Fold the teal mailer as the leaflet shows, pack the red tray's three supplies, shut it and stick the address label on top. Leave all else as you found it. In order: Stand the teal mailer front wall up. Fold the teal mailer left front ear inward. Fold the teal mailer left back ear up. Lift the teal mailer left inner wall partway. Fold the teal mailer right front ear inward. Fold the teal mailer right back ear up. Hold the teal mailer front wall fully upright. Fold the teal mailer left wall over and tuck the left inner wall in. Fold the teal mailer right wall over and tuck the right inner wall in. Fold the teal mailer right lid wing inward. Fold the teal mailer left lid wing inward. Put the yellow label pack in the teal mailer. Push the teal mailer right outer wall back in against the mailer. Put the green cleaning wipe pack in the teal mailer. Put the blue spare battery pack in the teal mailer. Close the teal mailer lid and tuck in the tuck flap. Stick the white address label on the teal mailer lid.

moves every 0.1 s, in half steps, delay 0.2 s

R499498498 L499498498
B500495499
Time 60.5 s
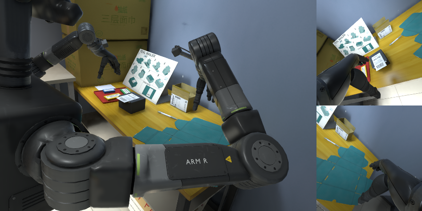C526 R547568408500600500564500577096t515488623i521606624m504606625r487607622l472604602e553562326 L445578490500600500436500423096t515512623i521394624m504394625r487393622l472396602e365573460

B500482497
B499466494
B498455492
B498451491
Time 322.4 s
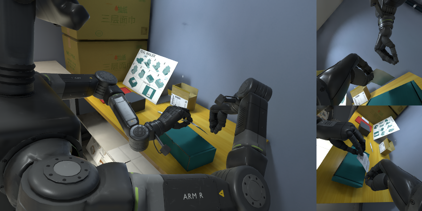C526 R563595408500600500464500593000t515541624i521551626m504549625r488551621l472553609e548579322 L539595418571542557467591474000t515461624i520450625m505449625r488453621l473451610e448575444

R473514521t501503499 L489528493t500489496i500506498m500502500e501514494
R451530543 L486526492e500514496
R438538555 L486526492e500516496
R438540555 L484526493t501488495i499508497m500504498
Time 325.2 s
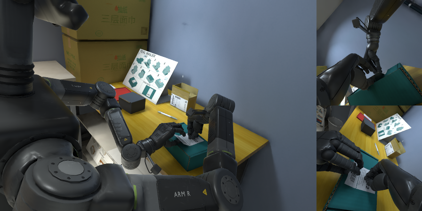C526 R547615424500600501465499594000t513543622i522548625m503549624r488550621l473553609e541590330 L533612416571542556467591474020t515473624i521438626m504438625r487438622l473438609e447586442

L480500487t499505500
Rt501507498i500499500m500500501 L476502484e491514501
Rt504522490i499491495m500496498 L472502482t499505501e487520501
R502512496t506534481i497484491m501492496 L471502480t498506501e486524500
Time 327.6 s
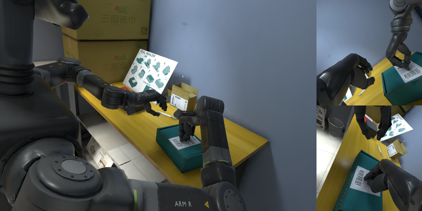C526 R537616418500600501468499595000t514547618i523546624m503547624r488551621l473553609e542594323 L511594438554579531431562463019t515471624i521436625m504436625r487436622l473434610e407568462

R489474493 L480468562484512527500
R476474484 L487476539489510516500
R465492477
R471516480
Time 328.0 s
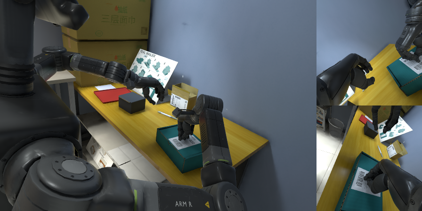C526 R535613417500600500468500595000t514546617i524546624m503547624r488551621l473553609e542594323 L506588451540590518418544463019t515471624i521436625m504436625r487436622l473434610e394557462

R484528489
R495520496
hold
R499504498
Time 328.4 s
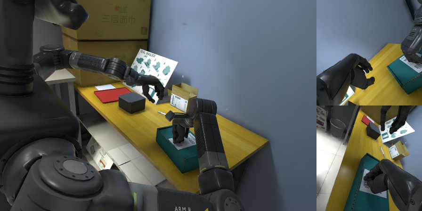C526 R530616414500600501468499595000t514546617i524546624m503547623r488551621l473553609e542596320 L506588451539591516417543464019t515471624i521436625m504436625r487436622l473434610e392555462

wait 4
L501498497
hold
L501498497
hold
hold
R501506497t496492502i503509503m499506503r499502500l500502500e503496498
R501504497t496486503i503515504m499513504r499509501l499507501
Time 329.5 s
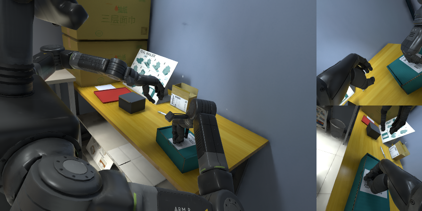C526 R530616414500600501468499595000t514546617i524546624m503547623r488551621l473553609e542597320 L506588451539591517417543464019t515471624i521436625m504436625r487436622l473434610e393556462

R501476497t496477503i504523505m498521504r500513500l499515501
R501446497t497478502i501524503m499517502r500516500l500515500
R502424492t500487501i498516500m501514499r500512500l501508499
R506422475t502495502i497507499m501506499r500507500l501506499
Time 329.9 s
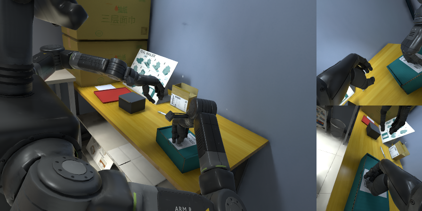C526 R530613414500600500468500595018t510529620i527562629m502562627r487561622l472563610e543594321 L506588451539591517417542464019t515471624i521436625m504436625r487436622l473434610e393556462

R514436451t502500502
R523448431t502501502i499500499m501500500
R528456416t502502501i499499498
R529460411
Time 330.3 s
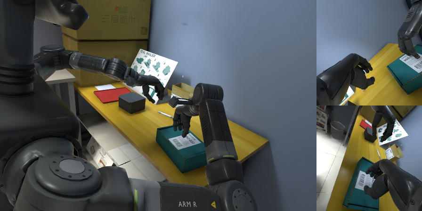C526 R531600410500600501468500595036t511521622i524572628m503571626r487570622l473571609e546589319 L506588451539590517417543464019t515471624i521436625m504436625r487436622l473434610e392556462

R530462408i499500499
R529462411t501501501i499500500
R529460411
R526462417
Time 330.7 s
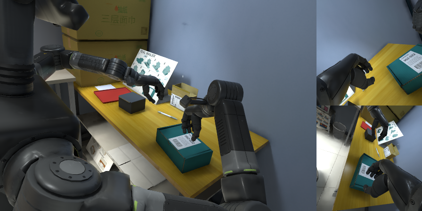C526 R537592392500600501469499595033t513522623i523571626m504570626r487570622l473572609e550586305 L506588451539591517417543464019t515471624i521436625m504436625r487436622l473434610e392556462

R516476447t501501500i499499499
Rt501501500
R499498498
hold
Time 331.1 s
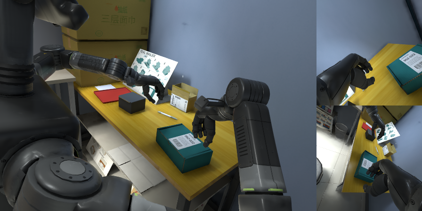C526 R543585376500600501469499595032t514523624i522570626m504570626r487570622l473572609e551584293 L506588451539590517417543464019t515471624i521436625m504436625r487436622l473434610e392556462

hold
hold
hold
hold
